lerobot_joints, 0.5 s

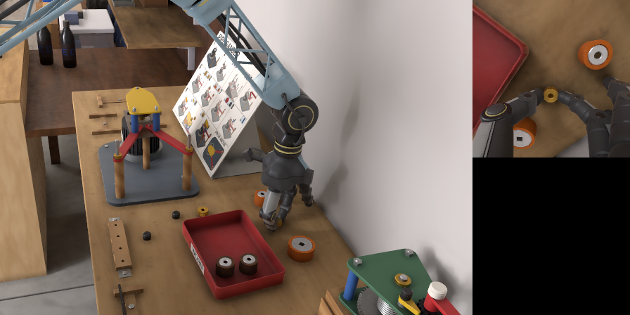R joints 34 51 -5 88 5 41 -42, 655 -455 863, 0 0 -100, 100 1 0, 20, tips 0 -24 175, 30 94 176, 0 20 178, -30 107 171. Torso joints 538. Camera -220 -833 1572, 75 43 -51, 53 -84 7
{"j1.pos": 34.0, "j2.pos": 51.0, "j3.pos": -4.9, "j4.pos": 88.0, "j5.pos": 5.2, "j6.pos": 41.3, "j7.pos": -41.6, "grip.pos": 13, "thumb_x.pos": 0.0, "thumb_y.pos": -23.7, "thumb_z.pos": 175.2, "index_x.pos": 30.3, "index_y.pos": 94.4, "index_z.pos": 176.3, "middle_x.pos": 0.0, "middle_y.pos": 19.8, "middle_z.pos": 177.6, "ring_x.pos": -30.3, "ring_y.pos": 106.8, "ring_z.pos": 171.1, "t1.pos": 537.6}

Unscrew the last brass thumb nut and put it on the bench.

{"j1.pos": 34.0, "j2.pos": 50.9, "j3.pos": -4.8, "j4.pos": 88.1, "j5.pos": 5.2, "j6.pos": 41.4, "j7.pos": -41.7, "grip.pos": 18, "thumb_x.pos": 0.0, "thumb_y.pos": -28.5, "thumb_z.pos": 175.2, "index_x.pos": 30.3, "index_y.pos": 97.1, "index_z.pos": 174.9, "middle_x.pos": 0.0, "middle_y.pos": 25.5, "middle_z.pos": 177.6, "ring_x.pos": -30.3, "ring_y.pos": 108.0, "ring_z.pos": 170.5, "t1.pos": 537.6}
